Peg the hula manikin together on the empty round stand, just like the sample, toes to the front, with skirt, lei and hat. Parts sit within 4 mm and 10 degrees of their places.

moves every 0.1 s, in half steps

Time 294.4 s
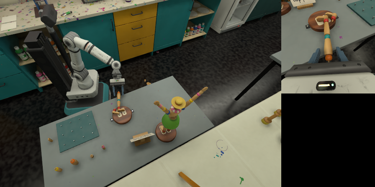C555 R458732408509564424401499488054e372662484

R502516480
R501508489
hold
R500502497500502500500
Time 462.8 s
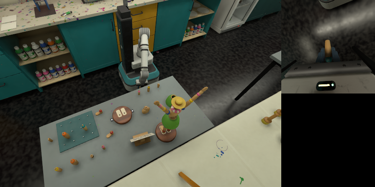C555 R496791474481598505595518524022e507686550

R465390449477494516500
R468390449477496516500
R469388448477498513500
R468388446475500510500
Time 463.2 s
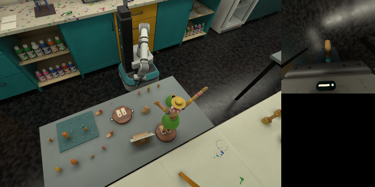C555 R489767463471595487592532523022e506680558

R471390444472504509500
R474388441471506508500
R478390436468508505500
R480394432467510500500
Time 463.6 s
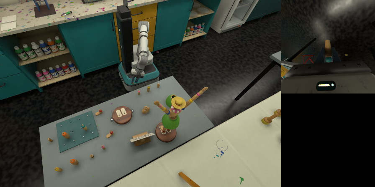C555 R483743450465588469591540511022e505678560

R484398424464512496500
R486404414460512491500
R491418401456514483500
R495434390455516474500
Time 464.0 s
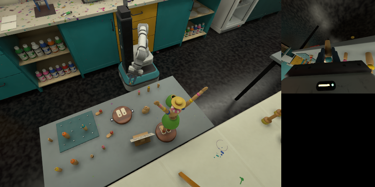C555 R480722432467579448594533491022e504682555

R500464383454516467500
R504490388459514464500
R506516414469510471500
R504526446480506480500
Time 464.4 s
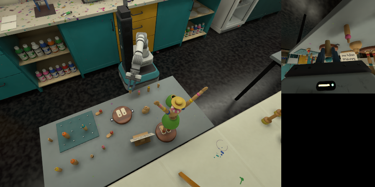C555 R480718410478568430597506475022e501695542

R503518475490504490500
hold
hold
hold
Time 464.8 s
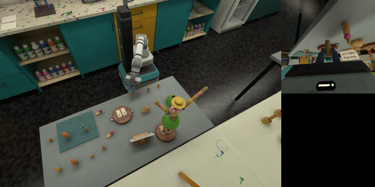C555 R481721406480566428596500473022e500697540

R498516501499500498500
R498528501498500497500
R498528501
R500520500
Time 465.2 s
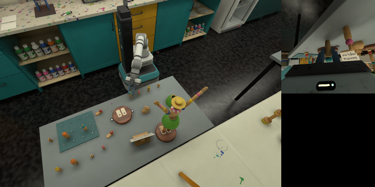C555 R480725406481565427596498473022e500695542

R500514500
R500510500
hold
R501504502
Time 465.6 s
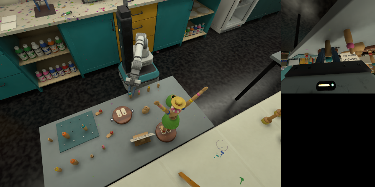C555 R480727406481565427596498473022e500695542

hold
hold
R500506500500500500528
hold
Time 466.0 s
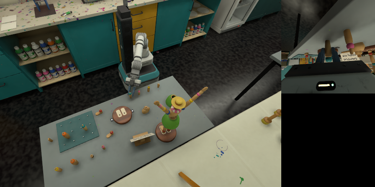C555 R480727406480565426596499473023e500694542

hold
hold
hold
hold
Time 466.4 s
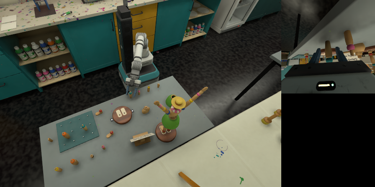C555 R480728406480565426596499473050e500695542

hold
hold
hold
hold
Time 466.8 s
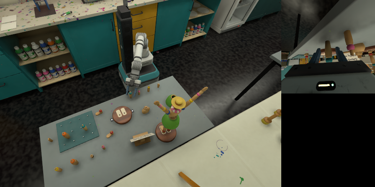C555 R480728406480565426596499473050e500695542

hold
hold
hold
hold
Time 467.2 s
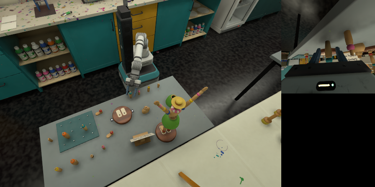C555 R480728406480565426596499473050e500695542

hold
hold
hold
hold
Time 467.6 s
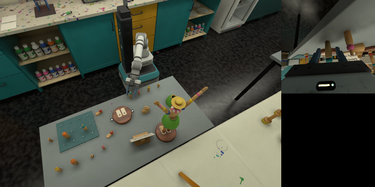C555 R480728406480565426596499473050e500695542

R505482519
R511464540
R521446560503500500500
R530448571507498502500
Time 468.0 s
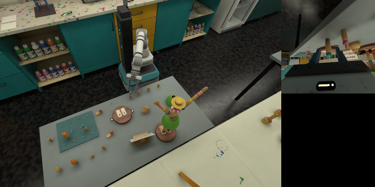C555 R483721414480565427596499473050e501687549

R548456584516492510500
R567478595528488516500
R579502598537486522500
R580518600543484522500
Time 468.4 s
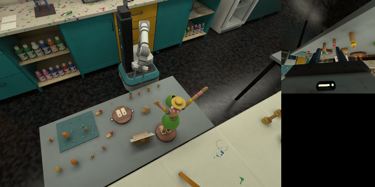C555 R496716434478575438597513482050e507676563

R578536599546482523500
R573546600548482523500
R572556599548482523500
R570562595548480523500
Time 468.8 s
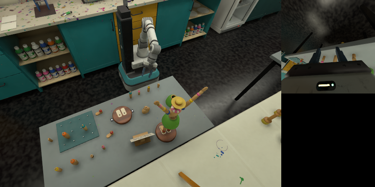C555 R510723452472587459595531500050e514673569

R565566594550480522500
R564570592550482522500
R562574589549482520500
R561576587547482521500
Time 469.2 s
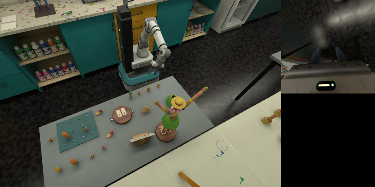C555 R524737472461591485587542526050e522674569

R558578584546482520500
R558582581545482518500
R558584577544482517500
R556586575541484516500
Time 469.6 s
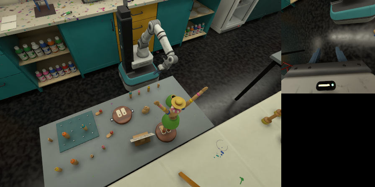C555 R538757492447584511574540554050e531679565

R554586572537484514500
R554588569535484513500
R553588568534486511500
R552590563530486509500
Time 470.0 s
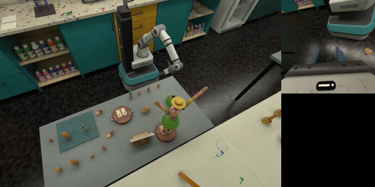C555 R550776507436573525563531572050e544687560

R551592562526488507500
R551594562523488507500
R551594559522490506500
R550596555520490502500
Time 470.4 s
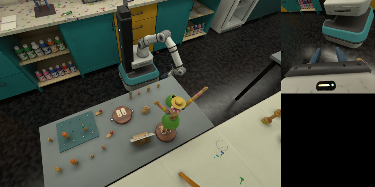C555 R560794519430565530555521581050e557699557

R549598553517490502500
R549598553513492500500
R551600552512492499500
R551602549510492497500
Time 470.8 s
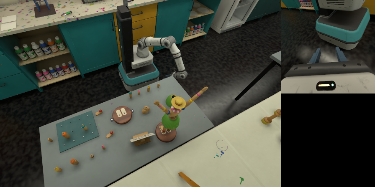C555 R573818532426559533548511587050e571715556

R550604547508494494500
R551604546505494493500
R553604545504494492500
R553606542503494490500
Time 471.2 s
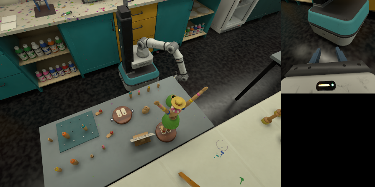C555 R584841542427560532543505590050e582732559

R554604539500494490500
R556606540499494488500
R558606538498494484500
R558606538498494484500
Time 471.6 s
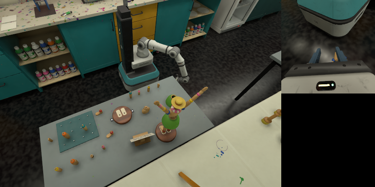C555 R595861550430565529540502592050e590751564

R558606536495494484500
R559608533494494482500
R555606531495494481500
R547600527496494482500
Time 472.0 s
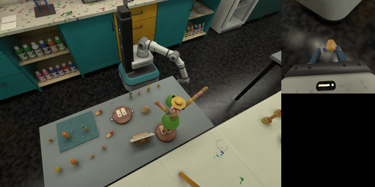C555 R609887558438575523535500594050e595770572

R528582519496496488500
R510560510497498492500
R502532503
hold
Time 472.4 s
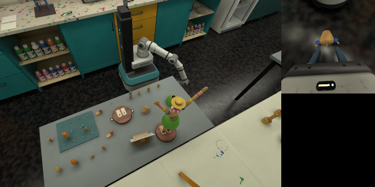C555 R612901561441578520533500594050e594782575

hold
hold
hold
hold
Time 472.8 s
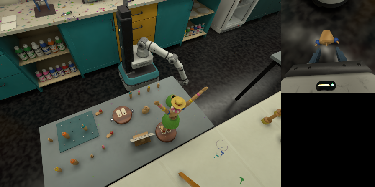C555 R612901561442579520533500594050e594782575

R493510495499500496474
R488522491499502493500
R485526497
R484524502
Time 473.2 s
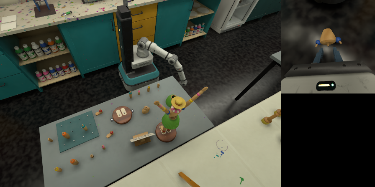C555 R610905561444581521534499594028e593783574

R487520505499500498500
R487520505
R487518505
R488518504
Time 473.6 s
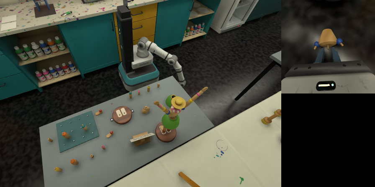C555 R607910562445581520534499594024e593785574

R490514503
R491512502
R496506501
hold
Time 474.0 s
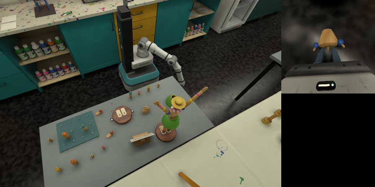C555 R605912562445581520534500594024e592786574

hold
R498500501500500500476
R498500504
hold
R498500501
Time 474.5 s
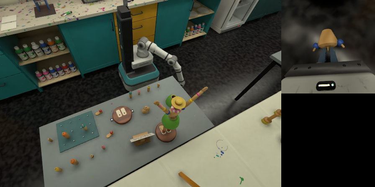C555 R605912563445581520534500594008e593786574

hold
hold
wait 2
R502492499498500494500
R504484499496500488500
